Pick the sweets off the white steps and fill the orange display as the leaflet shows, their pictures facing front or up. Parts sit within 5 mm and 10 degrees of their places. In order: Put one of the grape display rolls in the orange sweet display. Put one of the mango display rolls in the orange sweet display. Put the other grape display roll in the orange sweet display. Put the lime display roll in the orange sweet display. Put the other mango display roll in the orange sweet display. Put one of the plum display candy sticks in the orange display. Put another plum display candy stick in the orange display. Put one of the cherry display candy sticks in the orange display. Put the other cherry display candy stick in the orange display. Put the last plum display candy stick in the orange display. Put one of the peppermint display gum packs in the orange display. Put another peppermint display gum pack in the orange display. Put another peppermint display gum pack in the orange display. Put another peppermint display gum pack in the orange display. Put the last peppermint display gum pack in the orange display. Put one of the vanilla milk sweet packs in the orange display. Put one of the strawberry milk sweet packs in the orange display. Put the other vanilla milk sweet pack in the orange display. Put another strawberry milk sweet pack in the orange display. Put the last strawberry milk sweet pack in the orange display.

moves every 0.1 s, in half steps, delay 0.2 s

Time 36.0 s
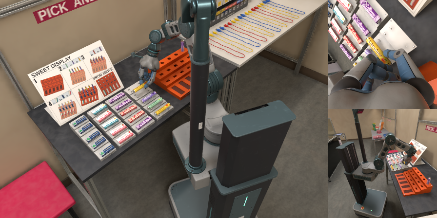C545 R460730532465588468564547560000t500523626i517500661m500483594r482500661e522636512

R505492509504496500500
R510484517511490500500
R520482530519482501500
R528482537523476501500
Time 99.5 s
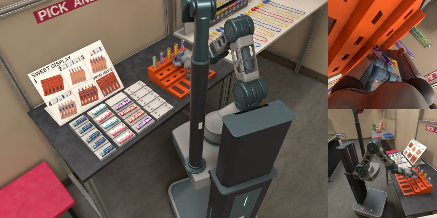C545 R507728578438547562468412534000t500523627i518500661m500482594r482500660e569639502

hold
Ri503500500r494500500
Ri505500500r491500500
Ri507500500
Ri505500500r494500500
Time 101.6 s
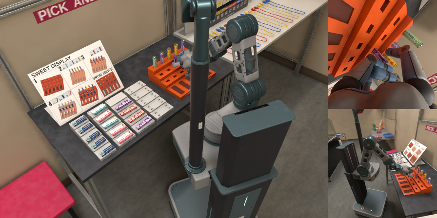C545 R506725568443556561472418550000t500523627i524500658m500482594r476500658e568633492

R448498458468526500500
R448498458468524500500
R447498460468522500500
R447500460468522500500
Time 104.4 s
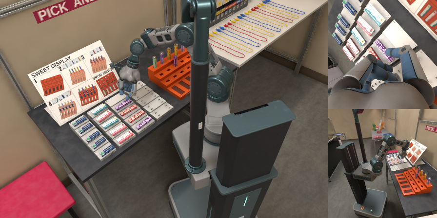C545 R436728508465588469565547560000t500523627i524500658m500482594r476500658e518641506

hold
R500502500
hold
hold
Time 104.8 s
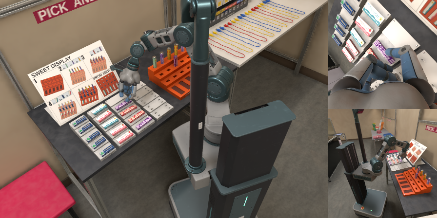C545 R435731508465588468566548558000t500523627i524500658m500482594r476500658e517642507

hold
R499520502
R497538503501498503500
R497544503
R499538502500500500500
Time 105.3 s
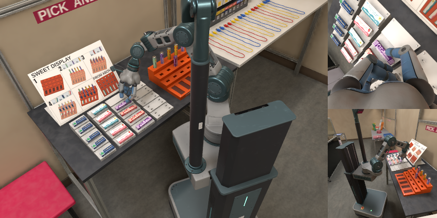C545 R435734508465588468565548559000t500523627i524500658m500482594r476500658e516643507

R502522501
hold
hold
hold
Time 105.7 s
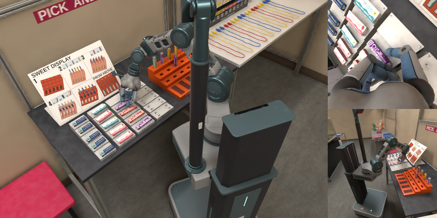C545 R435740508464588468565548559000t500523627i524500658m500482594r476500658e513645509

hold
Ri492500500r508500500
hold
Ri492500500r509500500
Ri493500499r507500499
Ri491500499r511500497
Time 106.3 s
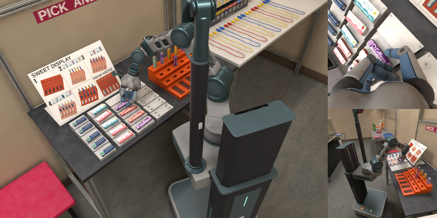C545 R435740508464588468565548559000t500523627i520500658m500482594r481500658e514645509

Rr513500496
Ri489500497r514500494
Ri486500494r517500491
R498504499i483500491r517500491
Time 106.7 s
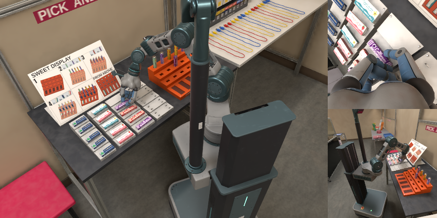C545 R435740508464588468565548559000t500523627i518500660m500482594r482500660e514645509

Rr517500491
hold
hold
R500486500
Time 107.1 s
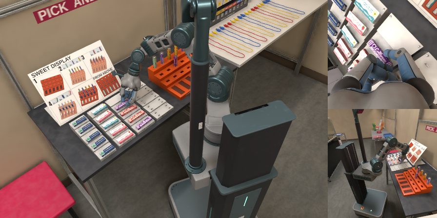C545 R435740508464588468565548559000t500523627i518500660m500482594r483500660e514645509

R500468500
R500452500
R500450500e517490494
R500468500
hold
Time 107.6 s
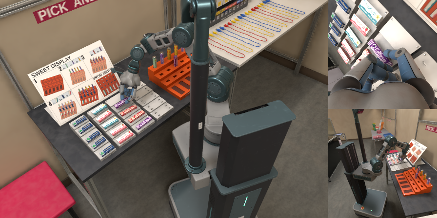C545 R435734508464588468565548559000t500523627i518500660m500482594r483500660e515643508

hold
hold
hold
R505490504504494500500
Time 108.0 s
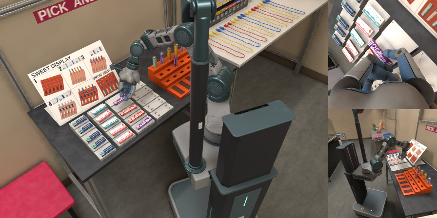C545 R435730508464588468565548559000t500523627i518500660m500482594r483500660e517643508

R511484511511488500500
R522478522518482498500
R529478529523478496500
R533478535526474495500
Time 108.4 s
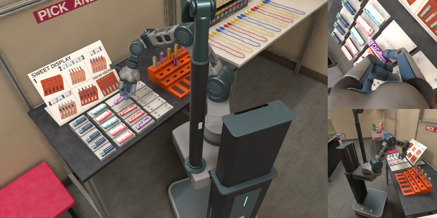C545 R436728509466589470563546563000t500523627i518500660m500482594r483500660e518642507

R535480536527472496500
R537480536529470497500
R537482536529470497500
R538484539529472497500
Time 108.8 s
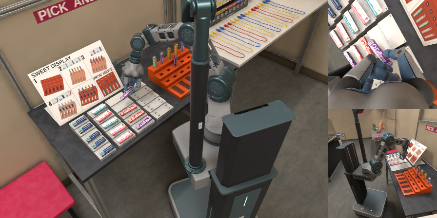C545 R442724516472594480551532580000t500523627i518500660m500482594r483500660e522639505

R538484539528472494500
R538486539528472494500
R539488537529472497500
R538492539529472497500
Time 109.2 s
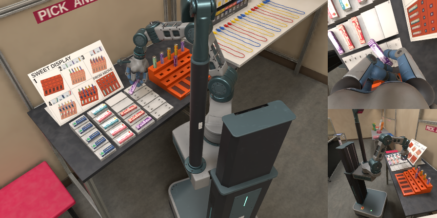C545 R451721525477597495533513594000t500523627i518500660m500482594r483500660e528636501

R541492538530472495500
R538494539530472495500
R538496539529470497500
R540498540529470497500
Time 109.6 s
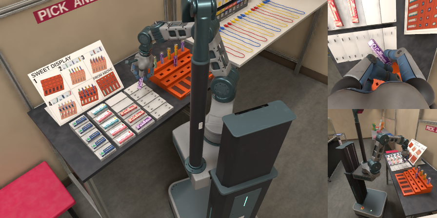C545 R459719533479597510513493599000t500523627i518500660m500482594r483500660e535634497

R540498540529472497500
R540498540529472497500
R540498540529472497500
R542496540529472497500
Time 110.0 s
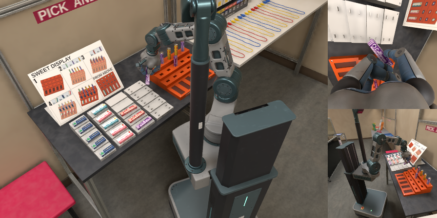C545 R467718542477594525492472596000t500523627i518500660m500482594r483500660e542632494

R540496540527472496500
R540494540527472496500
R540496540529472497500
R541494538529472497500
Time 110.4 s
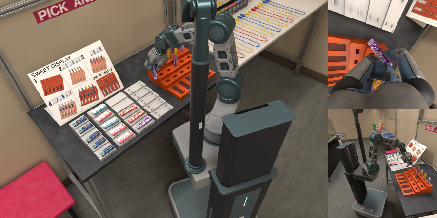C545 R475717551473588539472454584000t500523627i518500660m500482594r483500660e549631492

R543492539527472496500
R540492540527472496500
R540492540529472497500
R537496536527474498500
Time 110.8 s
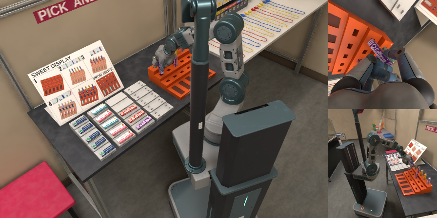C545 R483716559466580550455440566000t500523627i518500660m500482594r483500660e556630489

R530502533522476498500
R516514526513484499500
R505524515
R500520506502498501500
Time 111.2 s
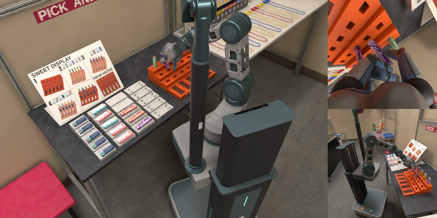C545 R490715567457571556443431544000t500523627i518500660m500482594r483500659e562630488

R499510504
hold
hold
hold
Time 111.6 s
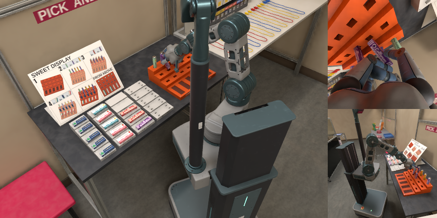C545 R491719569455569557441429540000t500523627i518500660m500482594r483500659e560631491

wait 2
R503506499503502499500
R505512498503504499500
R503514497
R500510500
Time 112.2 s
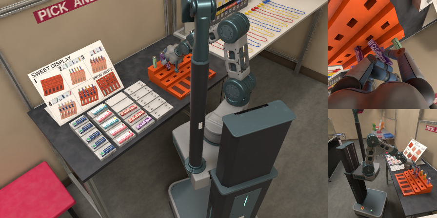C545 R491719569456569558442429540000t500523627i518500660m500482594r483500659e560631491

R496506500
R494502500501500503500
R496500499502500505500
R503502499504502512500
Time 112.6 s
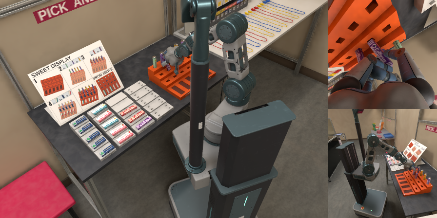C545 R491721569457568558442429540000t500523627i518500660m500482594r483500659e559631492

R512508496504502521500e516508498
R519512495507502531500
R525514493510502534500
R523518492508502533500
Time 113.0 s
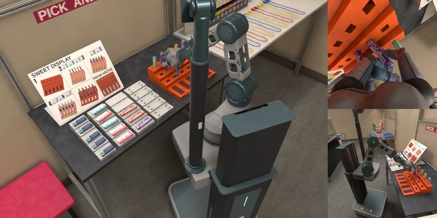C545 R492722569450562561451422539000t500523627i518500660m500482594r483500659e560632492

R517520496504500521500
R510520497
R502518501501500503500
R500518500
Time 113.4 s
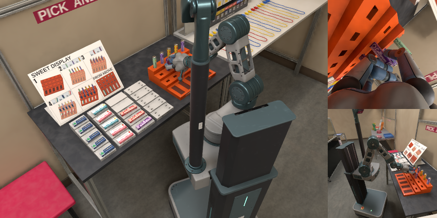C545 R496725568440548564467412535000t500523627i518500660m500482594r483500660e562635494

R500512500
hold
hold
R500500500
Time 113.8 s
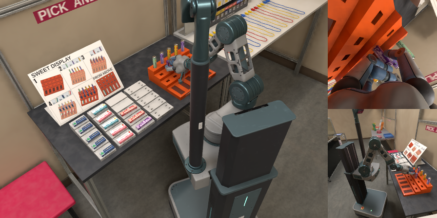C545 R496728568440548564467412535000t500523627i518500660m500482594r483500660e560636497

hold
Ri504500500r492500500
Ri506500500
Ri507500500r492500499
Ri505500500r495500500
Ri500500499r499500499
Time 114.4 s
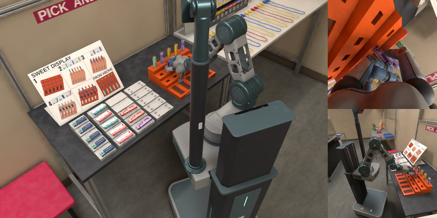C545 R496728568440548564467412535000t500523627i521500659m500482594r477500659e560636497

Rr501500499
Ri498500498
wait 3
R511492487498502499500
R519484473494504500500
R511480461485510500500
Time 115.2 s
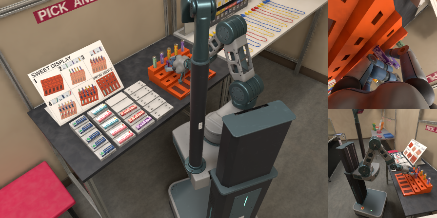C545 R496728568440548564467412535000t500523627i522500657m500482594r476500658e560636497

R495486457476516501500
R476492458471522502500
R467496459469524503500
R461498458469524503500e489498478
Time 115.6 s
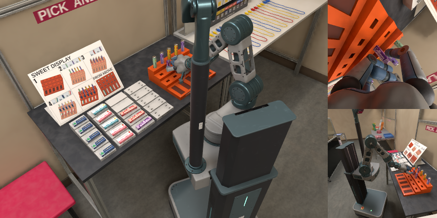C545 R498726561444554563470416545000t500523627i522500657m500482594r476500658e563632489

R459500458467524502500
R461500457467524502500
R459500458467524502500
R459500458468524500500
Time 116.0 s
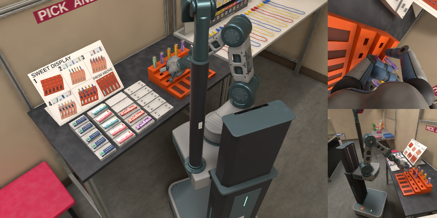C545 R491725552453567558481428567000t500523627i522500657m500482594r476500658e562631484

R459500456470524501500
R461502458469522503500
R460502460467522502500
R462500461467524502500
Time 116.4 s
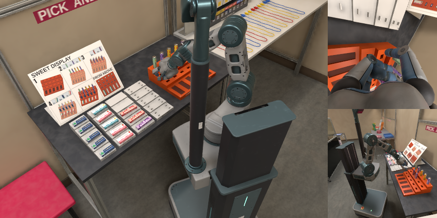C545 R483726543462578549495446584000t500523627i522500657m500482594r476500658e558631485

R461500458467524502500
R461500458469522503500
R461502458469522503500
R461502458469522503500
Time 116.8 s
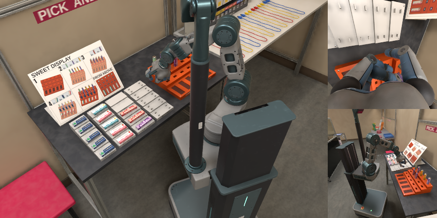C545 R475726534468588535511467594000t500523627i522500657m500482594r476500658e552632487

R462502459467522502500
R462500461467522502500
R462500461467524502500
R462502459467524502500
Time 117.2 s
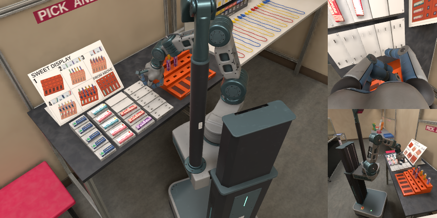C545 R467727525471594520527488596000t500523627i522500657m500482594r476500658e546633489

R462502459469522503500
R462502459468522504500
R462502459468522504500
R462502459466524504500
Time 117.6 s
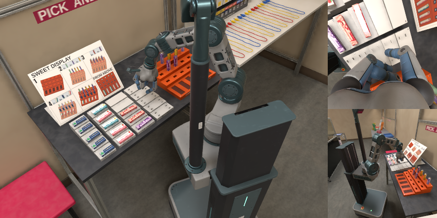C545 R459727516472596503543510590000t500523627i522500657m500482594r476500658e540634493

R462504459467524502500
R462502459467522502500
R464504460468522504500
R468508466471522503500
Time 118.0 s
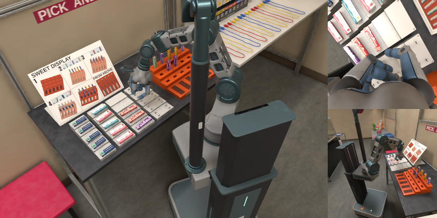C545 R451727507469594486557530576000t500523627i522500657m500482594r476500658e533637497

R474516473473518502500
R483522483481512503500
R492522493490506503500
R501516498
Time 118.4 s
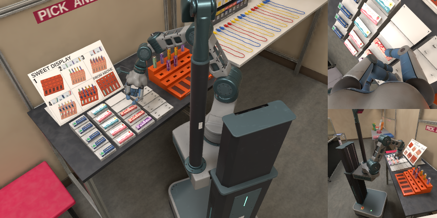C545 R444729499465589472567545559000t500523627i522500657m500482594r476500658e528639500

R500510500
hold
hold
hold
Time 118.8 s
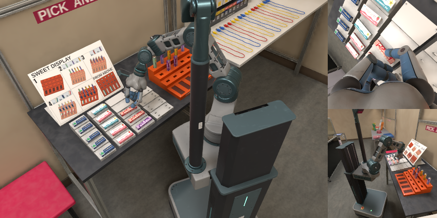C545 R443733498463588469568548555000t500523627i522500657m500482594r476500658e526641502

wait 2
R497520501e495510502
R495538502502500501500e488518504
R496544500e488522504
R498536499e488516504
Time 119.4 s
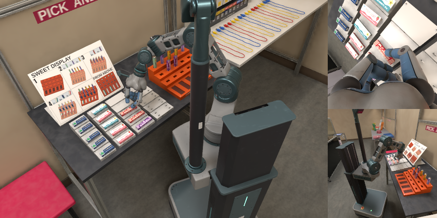C545 R443734498463588469568548555000t500523627i522500657m500482594r476500658e525642502

R502522501e492506503
hold
hold
hold
